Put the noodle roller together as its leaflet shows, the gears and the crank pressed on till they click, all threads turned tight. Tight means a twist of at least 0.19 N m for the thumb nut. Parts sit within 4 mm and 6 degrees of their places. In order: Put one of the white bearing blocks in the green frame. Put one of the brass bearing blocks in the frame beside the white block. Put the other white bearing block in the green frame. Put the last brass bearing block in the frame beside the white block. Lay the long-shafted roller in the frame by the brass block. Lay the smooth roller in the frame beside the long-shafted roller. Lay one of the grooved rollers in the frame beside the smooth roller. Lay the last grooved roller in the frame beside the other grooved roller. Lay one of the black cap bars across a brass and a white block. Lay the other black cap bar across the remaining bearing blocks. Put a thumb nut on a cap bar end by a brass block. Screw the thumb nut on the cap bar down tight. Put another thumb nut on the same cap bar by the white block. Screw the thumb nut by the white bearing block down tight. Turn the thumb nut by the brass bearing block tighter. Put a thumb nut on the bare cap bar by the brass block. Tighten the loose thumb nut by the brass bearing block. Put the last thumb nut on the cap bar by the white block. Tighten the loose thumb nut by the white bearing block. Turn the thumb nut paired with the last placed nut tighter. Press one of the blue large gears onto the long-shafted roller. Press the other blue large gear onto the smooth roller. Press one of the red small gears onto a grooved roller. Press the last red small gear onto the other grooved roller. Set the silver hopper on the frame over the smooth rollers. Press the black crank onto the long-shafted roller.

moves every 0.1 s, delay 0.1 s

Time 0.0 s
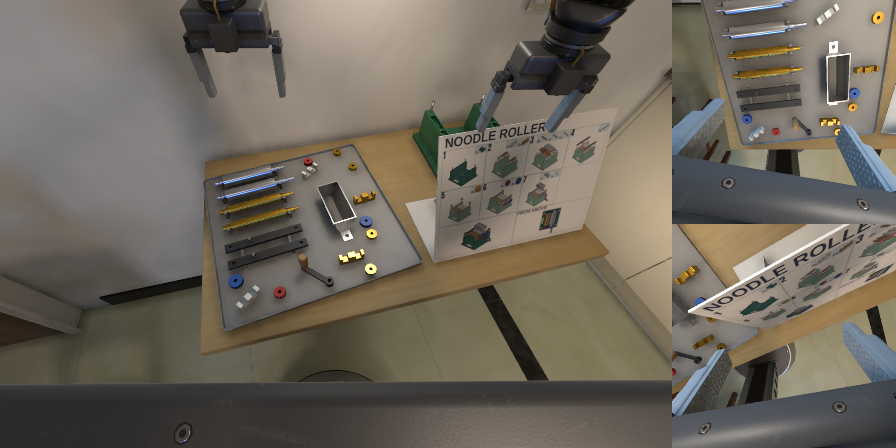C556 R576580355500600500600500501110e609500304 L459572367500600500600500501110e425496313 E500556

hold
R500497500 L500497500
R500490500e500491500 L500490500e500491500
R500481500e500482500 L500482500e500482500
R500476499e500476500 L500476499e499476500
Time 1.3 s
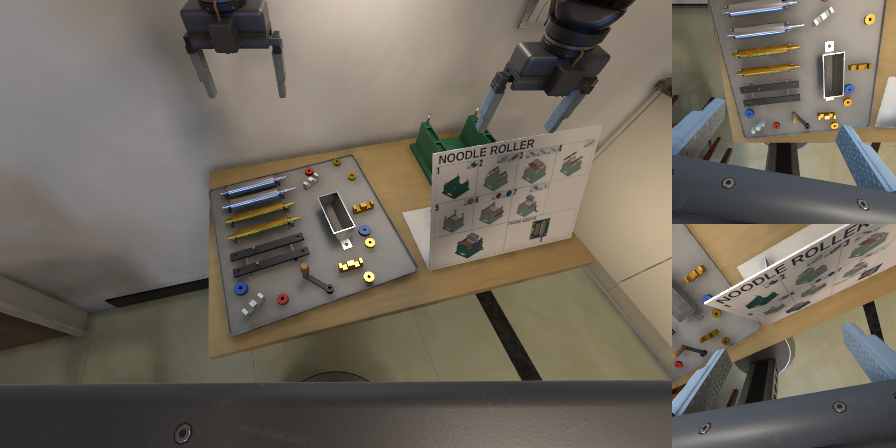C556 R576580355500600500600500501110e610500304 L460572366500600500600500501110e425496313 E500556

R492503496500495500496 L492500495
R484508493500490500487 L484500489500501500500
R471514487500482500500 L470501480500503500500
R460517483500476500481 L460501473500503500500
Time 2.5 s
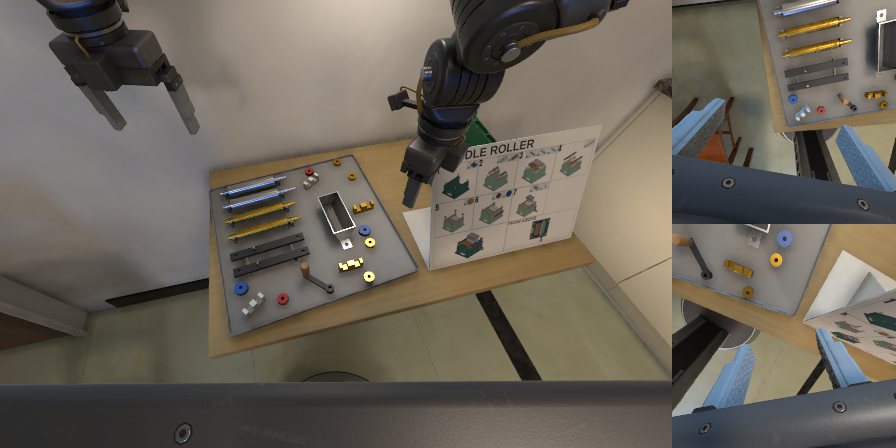C556 R534601335500600500557499582061e588504317 L427573344500600500600500492110e388494297 E500556

R479509490500487500500 L459500471500504500500e467499468
R478510489500486500492 L452501466500504500500e461507464
R469515486500481500500 L452501467499504500500
R460520482500474500493 L457502471499503500500
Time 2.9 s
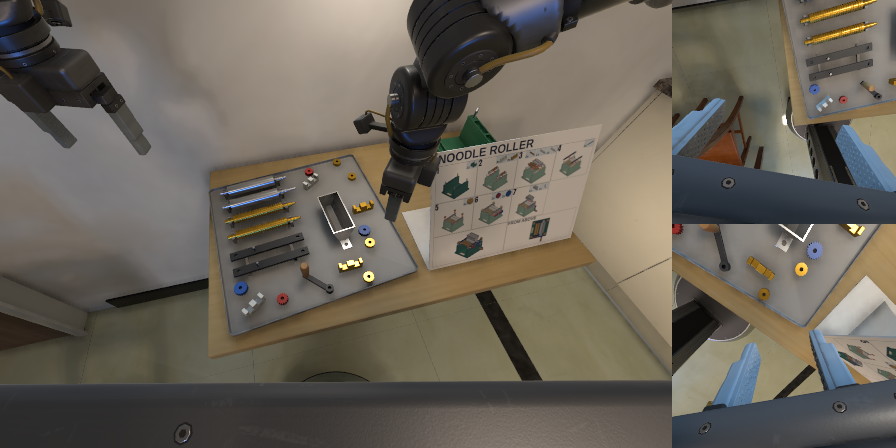C556 R524606331500600500538500592049e579506321 L410573332500600501599500488110e375494284 E500556

R453524479500469500500 L468501479499503501500
R449526477500467500496e444515508 L479501486
R448526476500466500500e440516504 L490500493
R448527475500466501500e440517500 L497499497500500500500
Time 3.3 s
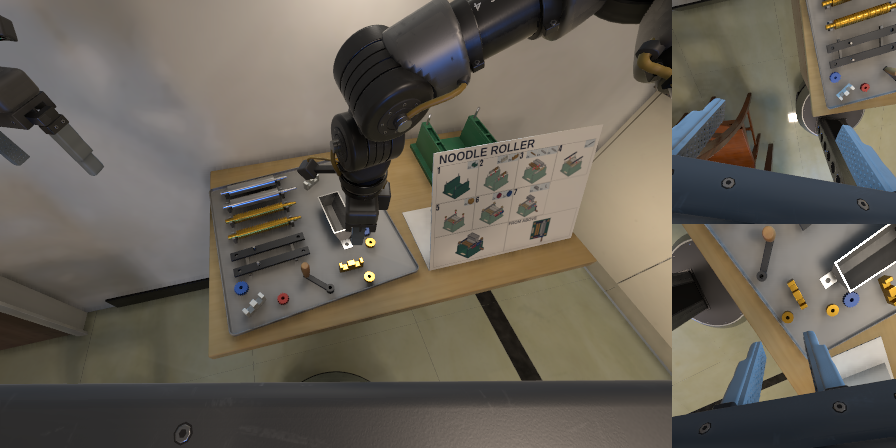C556 R505616322501600500496500600038e560511324 L398574324500600500599500484110e365498273 E500556

R452524477500469501500
R457522479500472500497
R468516485500479500500 L500500500
R480510490500486501500
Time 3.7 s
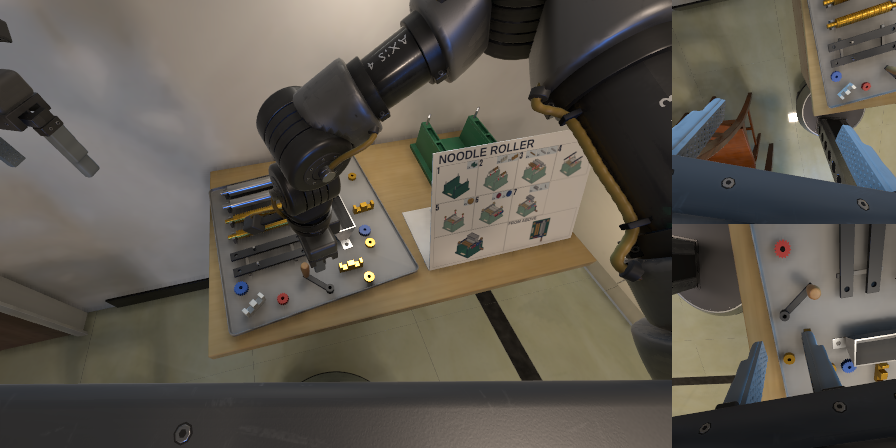C556 R487625313501600500455500589035e537518323 L398574324500600500599500484110e364498272 E500556

R491504495500493501500
hold
R500500500
hold
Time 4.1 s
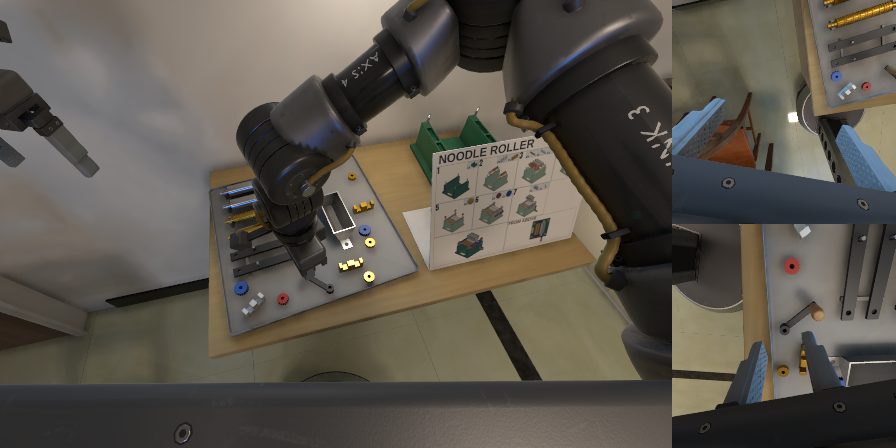C556 R483627311500600500447500585035e531521322 L398574324500600500599500484110e363498272 E500556

hold
B500500504
B502500516
B504500533
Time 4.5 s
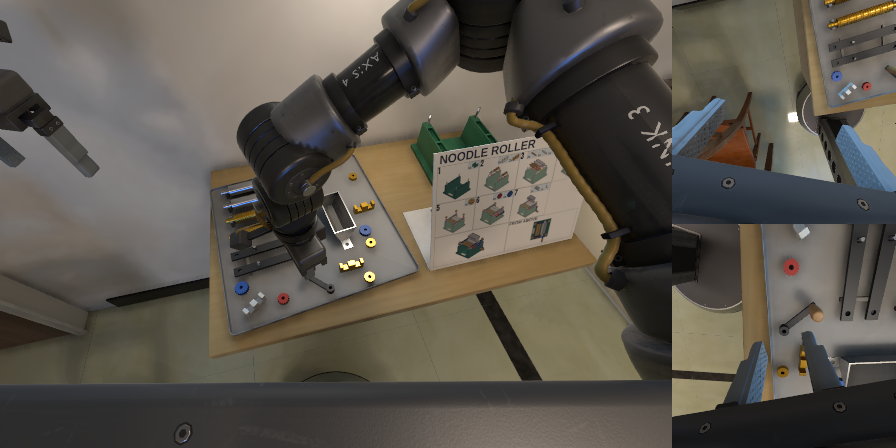C556 R483627311500600500447500585035e532521322 L398574324500600500599500484110e364498273 E500556

L498500499 B505500549
B506500561
R497500499 L497500498 B506500567
L499500498 B507500567
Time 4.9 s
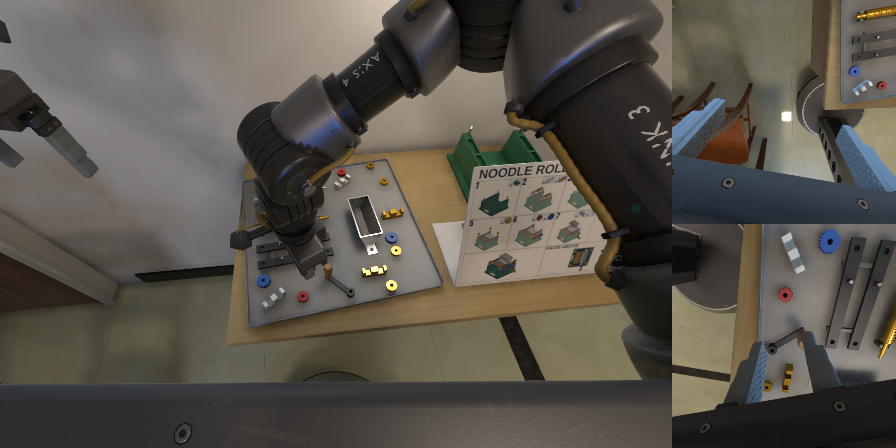C556 R483627311500600500447500585035e534521321 L397574323500600500599500484110e365498275 E500556

B507500564
B506500555
B504500543
B502500525
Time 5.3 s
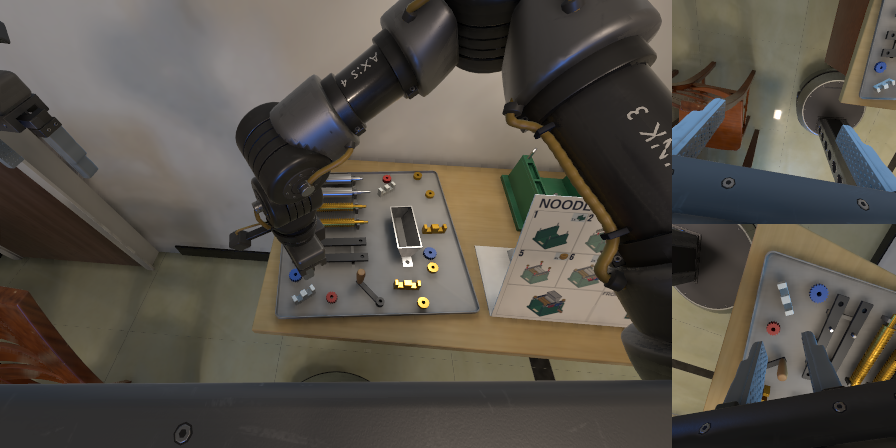C556 R482627311500600500447500585035e533521321 L397574323500600500599500484110e364499274 E500556

L502499501
R503500500
hold
hold
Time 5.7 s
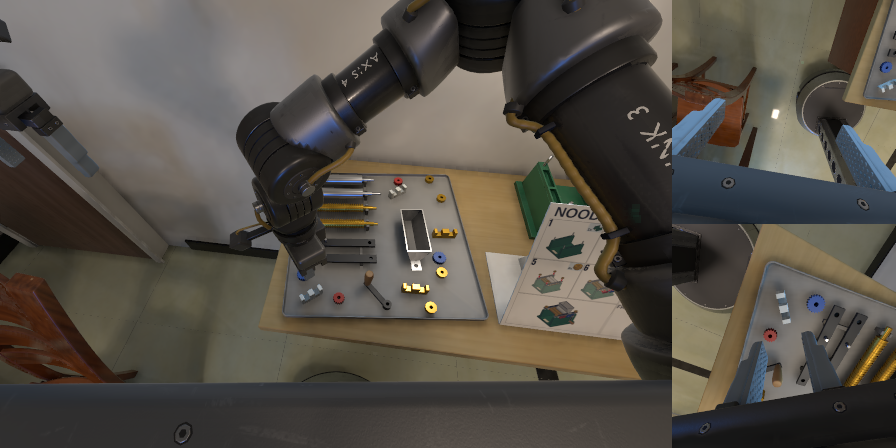C556 R483627311500600500447500585035e531521322 L398574324500600500599500484110e364498272 E500556

hold
hold
hold
hold
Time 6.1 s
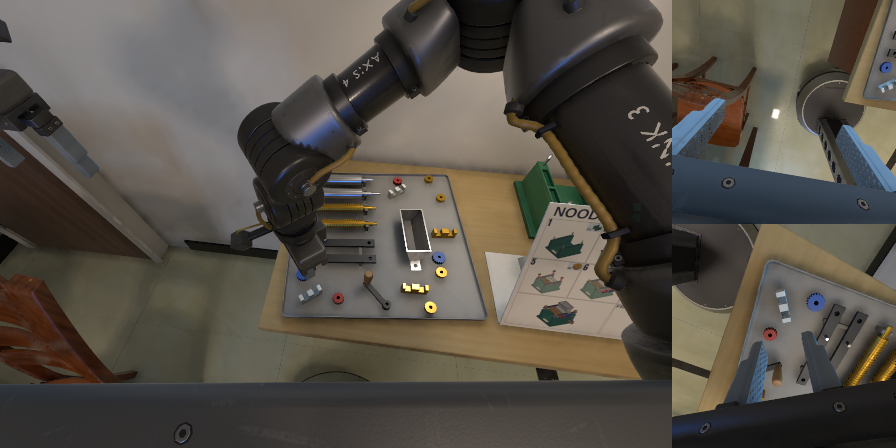C556 R483627311500600500447500585035e532521322 L398574324500600500599500484110e364498272 E500556

hold
R501509500
R500520500
R499533500e496532508
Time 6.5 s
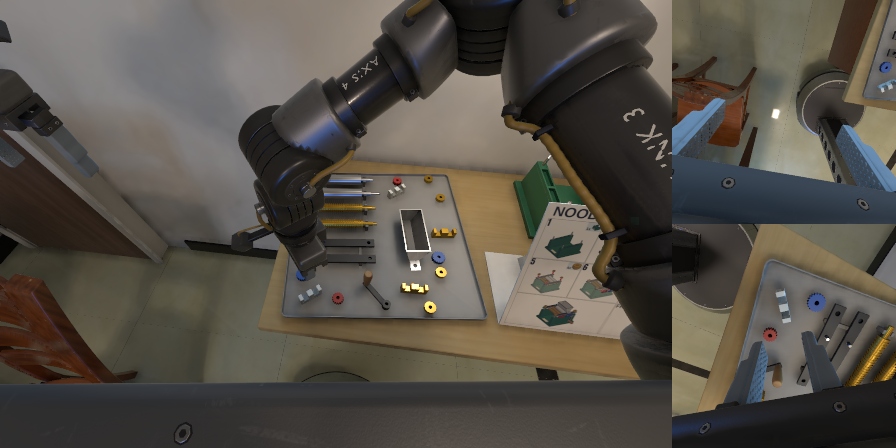C556 R483630311500600500447500585035e531522323 L398573324500600500599500484110e363498272 E500556

R500540501e498544510
R501537501e502544510
R501530501e504539508
R501525500e505536506
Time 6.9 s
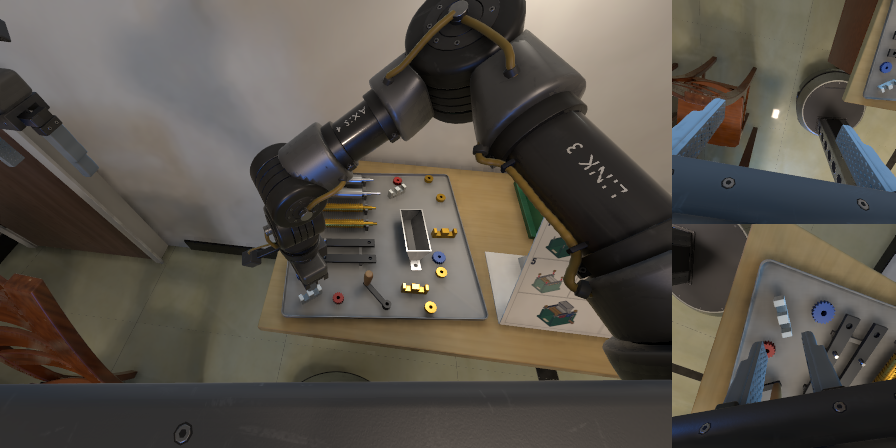C556 R483644312500600500447500585035e531537326 L398573323500600500599500484110e364498272 E500556

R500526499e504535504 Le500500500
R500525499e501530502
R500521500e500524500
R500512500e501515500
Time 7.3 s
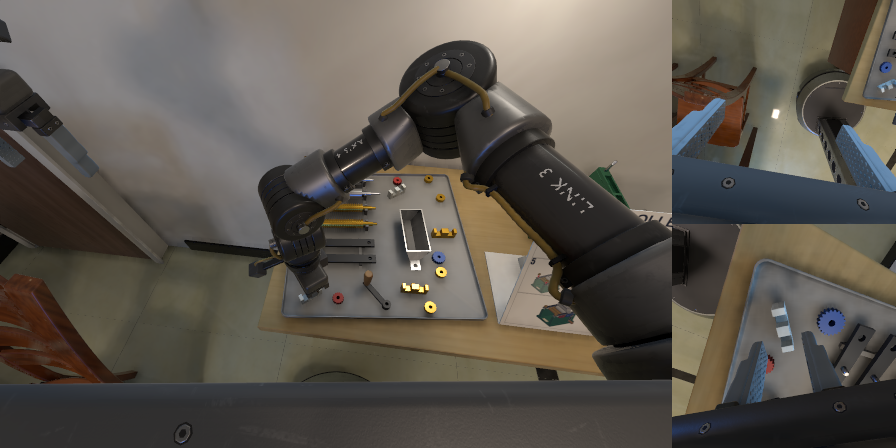C556 R483654312500600500447500585035e532551328 L398573324500600500599500484110e364498272 E500556

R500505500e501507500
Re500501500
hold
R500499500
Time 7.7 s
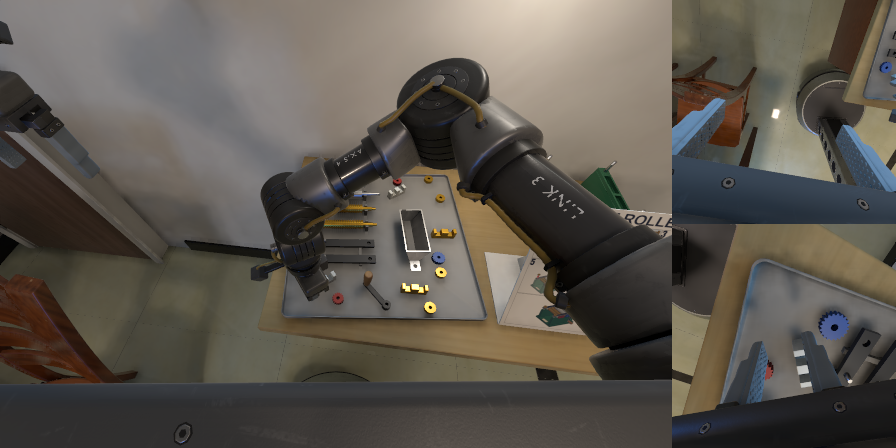C556 R483657312500600500447500585035e532555328 L398574323500600500599500484110e363498272 E500556

hold
hold
R504498504
R509494509
R516490515500501500500
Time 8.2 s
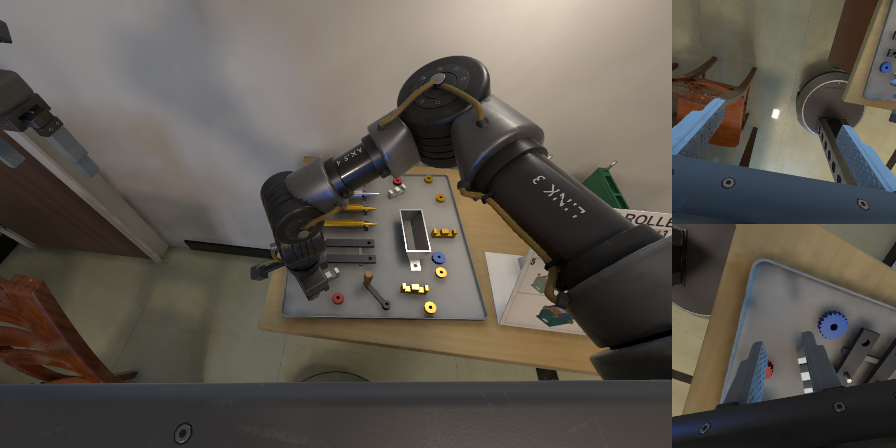C556 R483656312500600500447500585035e532554328 L398574324500600500599500484110e364498272 E500556

R520488520
R520489520
R515492515
R511498511
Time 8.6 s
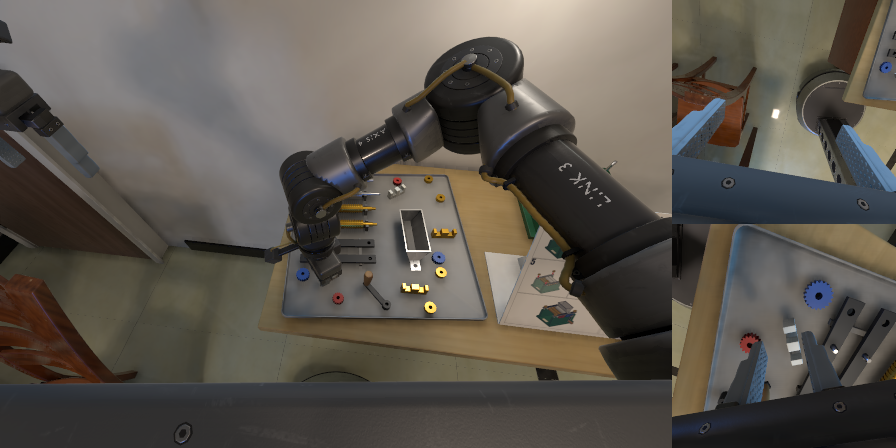C556 R490652319500600500448500585035e540550330 L398574324500600500599500484110e363498272 E500556

R508504508500501500500
R505511505
R502514502
R500511500
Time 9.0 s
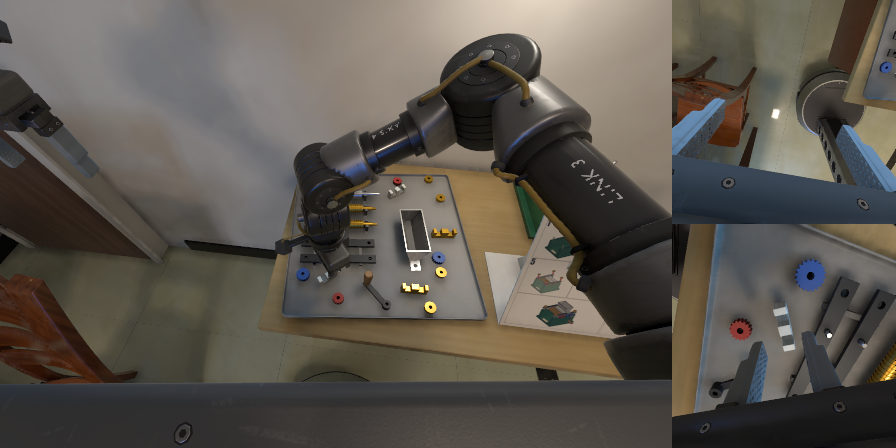C556 R494653323500600500449500586035e545551331 L398574324500600500599500484110e364498272 E500556

hold
R500501500
hold
hold
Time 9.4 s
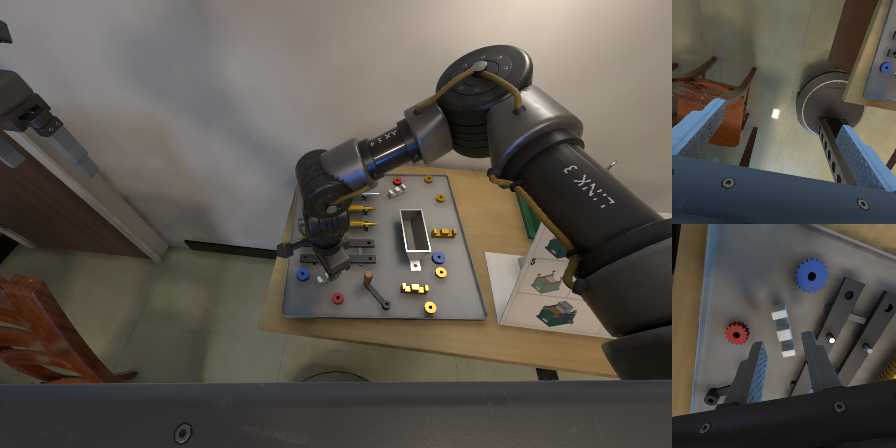C556 R494656323500600500449500586035e544553331 L398574324500600500599500484110e364498272 E500556

R500505500
R500511500
R500517500
R500519500
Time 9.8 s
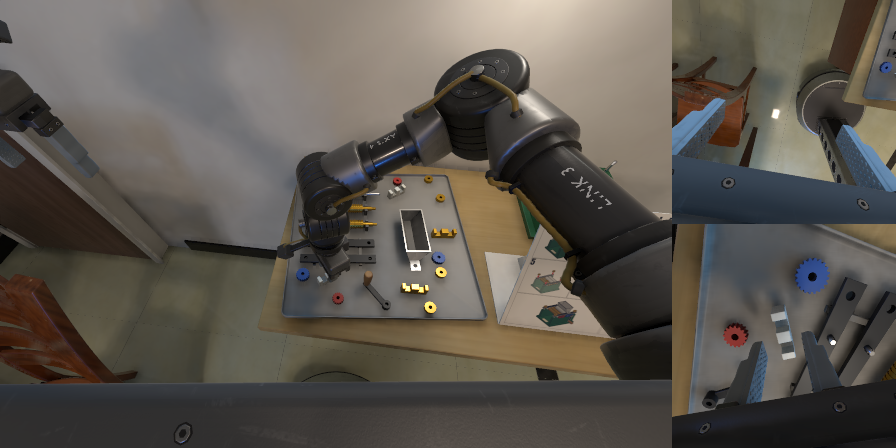C556 R493658323500600500449500586035e544555331 L398574324500600500599500484110e364498272 E500556

R500517500
R500513500
R500507500
hold
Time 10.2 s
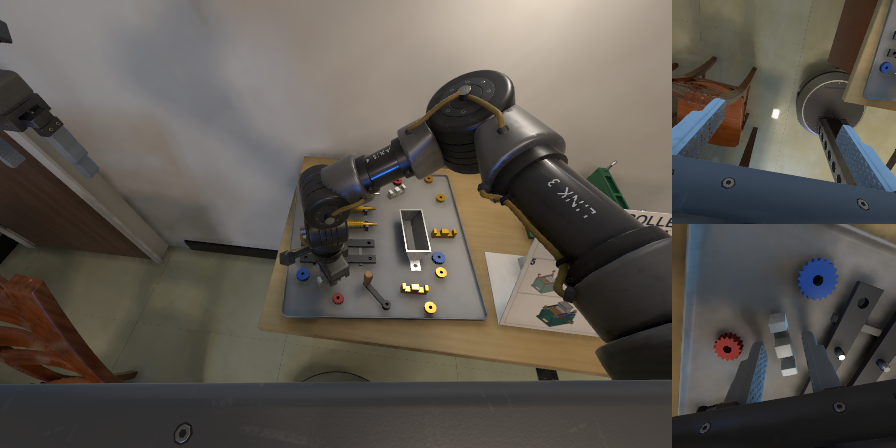C556 R493665323500600500449500586035e543560330 L398574323500600500599500484110e364498272 E500556

hold
R500500500500501500465
hold
R500500500500500500500
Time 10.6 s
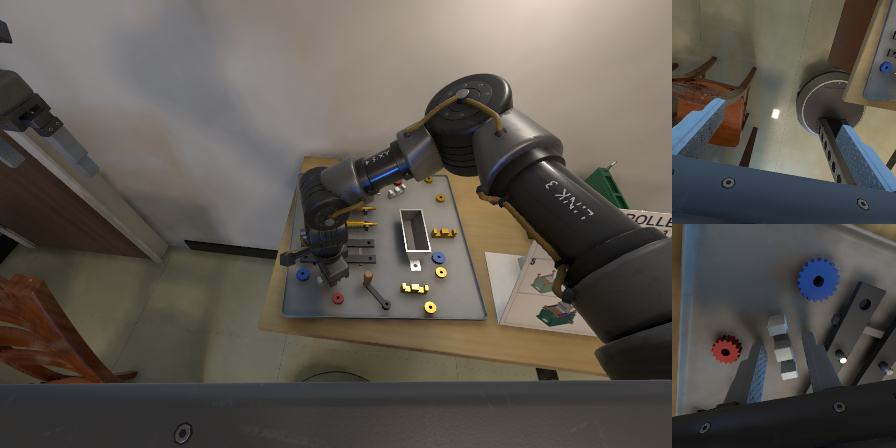C556 R493666323500600500449500586034e543561330 L398574324500600500599500484110e364498272 E500556

hold
hold
hold
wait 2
R501490500
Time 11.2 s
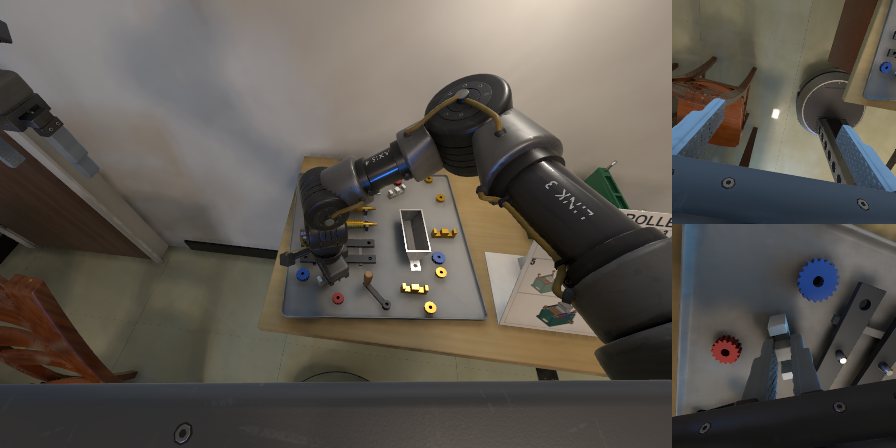C556 R493666323500600500449500586014e543561330 L398574324500600500599500484110e364498272 E500556

R502481500
R510474503500498500500e510477504
R521473507500496500500e521473505
R536473514500494501500e538472506 Le500498501
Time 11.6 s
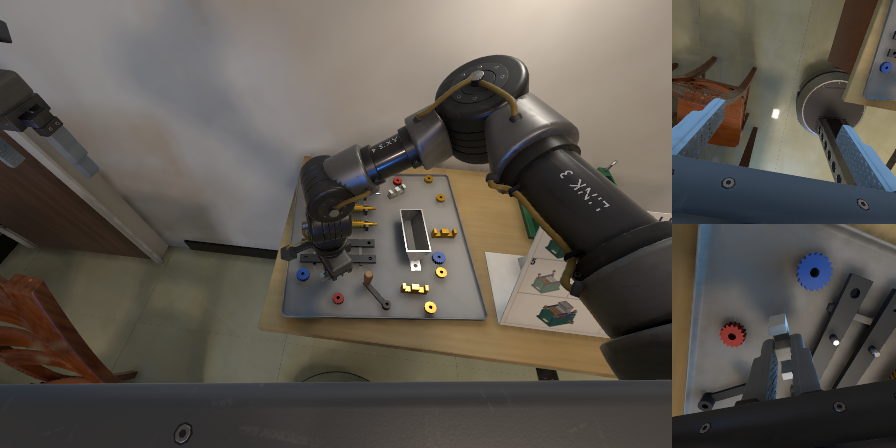C556 R496658324500600500448499585014e545556331 L398574324500600500599500484110e364498272 E500556

R548476518500492501500e552475505
R557479520500490501500e557477501
R559478521501489501500e560474497
R558477521501490501500e560474493
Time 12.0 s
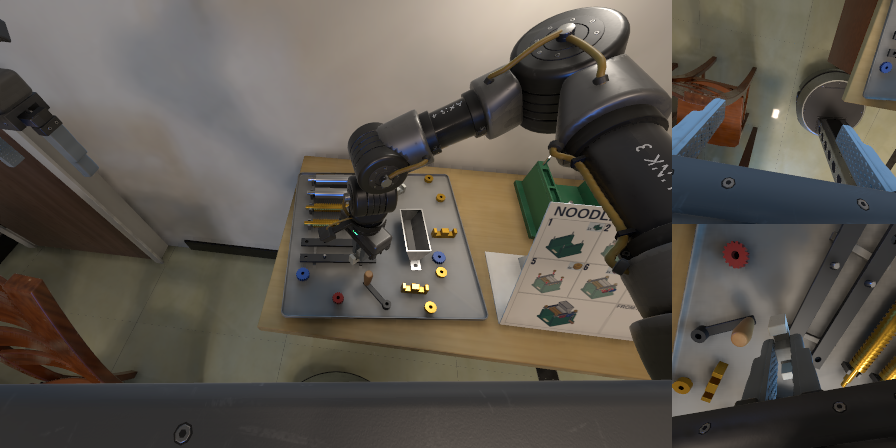C556 R515648331498600501438498578014e563544333 L398573323500600500599500484110e363498272 E500556

R559476521501490501500e561474488
R558478521501490501500
R559478521501489501500
R559478522501489501500
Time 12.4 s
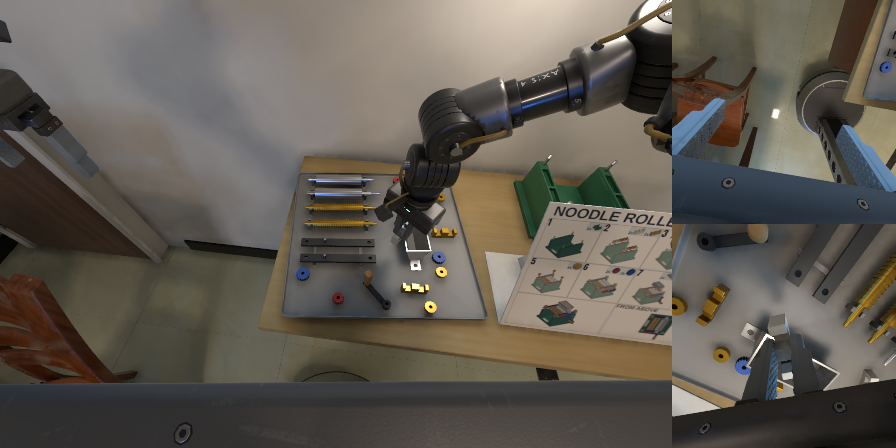C556 R538639340496600502427495569014e588535329 L398573323500600500599500484110e364498272 E500556

R561480521501490501500
R561483521501490501500e550497474
R561486520501489501500e545500474
R563489520501489501500e542506474
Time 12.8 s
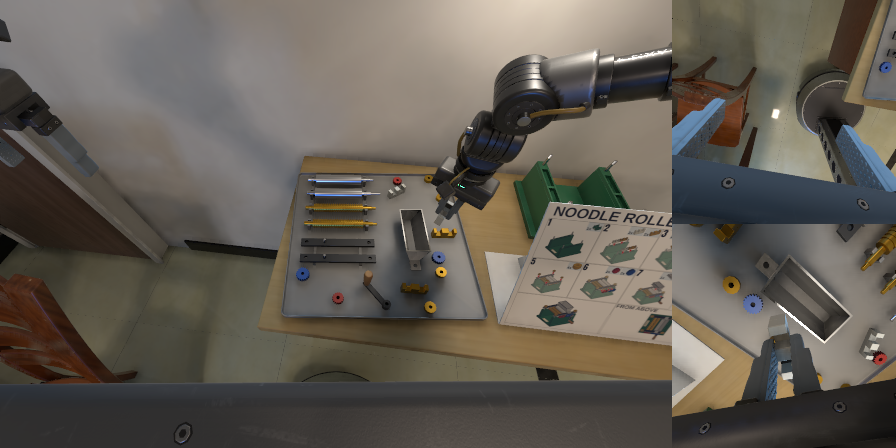C556 R563631349494600503418493557014e609531319 L398573324500600500599500484110e364498272 E500556

R563491520502489500500e536505475
R563494519502489500500e531507477
R563496518502489500500e525509480
R563499517502489501500
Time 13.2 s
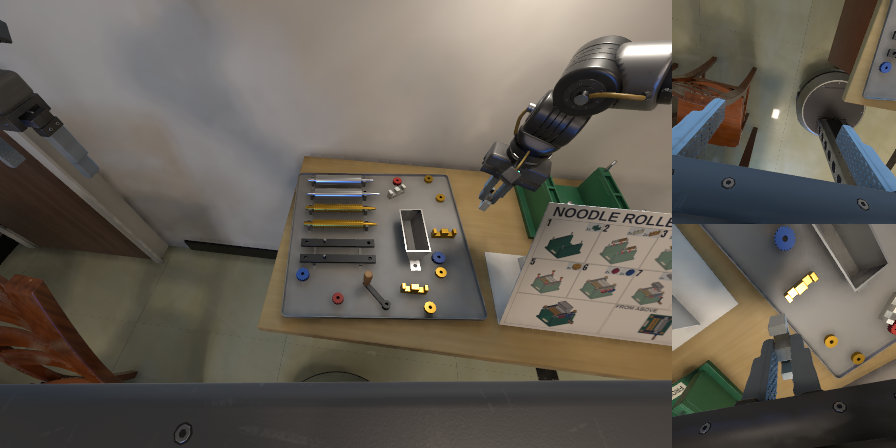C556 R588628357492600504410491544014e624533309 L398574324500600500599500484110e363498272 E500556

R564502517502489501500e516512487
R564503517502489501500e510512493
R565504517502489500500e505514498
R563505516502489500500e498512504
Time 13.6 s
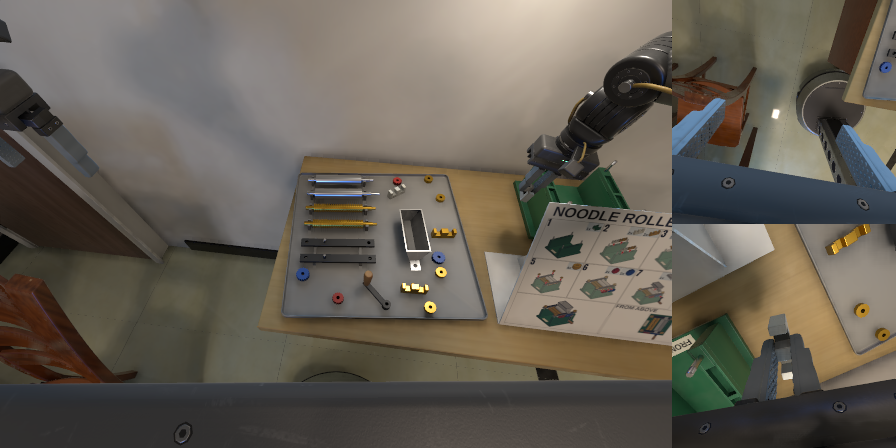C556 R614629364489599504405488529014e631538304 L398574324500600500599500484110e363498272 E500556

R560505516502489500500e491513511
R549507513502491500500e486518515
R536511510502493500500e485520515
R521517506e489517512
